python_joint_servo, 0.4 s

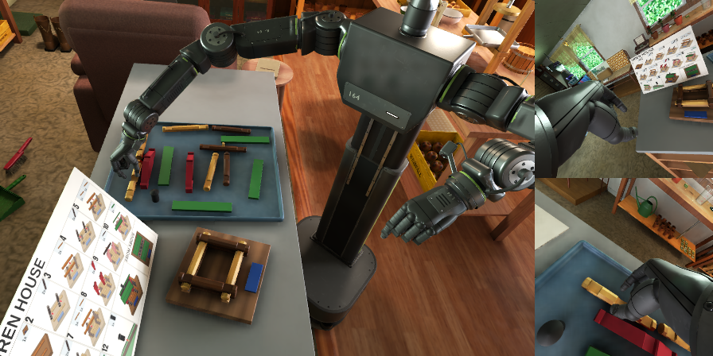R joints 77 51 -110 51 87 -40 60, 612 -484 58, -4 29 -96, 67 -71 -24, 15, tips 12 20 105, 13 59 105, 5 37 62, -8 34 55, -18 33 50. L joints 130 75 -120 124 80 -43 39, 509 220 375, 19 -21 -96, -91 32 -25, 18, tips 13 -18 104, 13 -61 105, 5 -37 62, -8 -34 56, -18 -33 50. Torso joints 845. Base. Camera 960 242 861, -57 -39 -72, -64 76 11
right.servo_j([1.340, 0.886, -1.921, 0.886, 1.515, -0.690, 1.046])
right.gripper.move(0.015)
right.move_thumb(0.012, 0.020, 0.105)
right.move_index(0.013, 0.059, 0.105)
right.move_middle(0.005, 0.037, 0.062)
right.move_ring(-0.008, 0.034, 0.055)
right.move_little(-0.018, 0.033, 0.050)
left.servo_j([2.271, 1.308, -2.103, 2.164, 1.399, -0.748, 0.679])
left.gripper.move(0.018)
left.move_thumb(0.013, -0.018, 0.104)
left.move_index(0.013, -0.061, 0.105)
left.move_middle(0.005, -0.037, 0.062)
left.move_ring(-0.008, -0.034, 0.056)
left.move_little(-0.018, -0.033, 0.050)
torso.move(0.845)
base.move(0.000, 0.000, 0.000)

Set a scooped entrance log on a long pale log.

right.servo_j([1.259, 0.820, -1.896, 0.770, 1.548, -0.647, 1.005])
right.move_index(0.013, 0.058, 0.105)
left.servo_j([2.272, 1.310, -2.103, 2.165, 1.399, -0.748, 0.679])
left.move_thumb(0.013, -0.019, 0.104)
left.move_index(0.012, -0.061, 0.105)
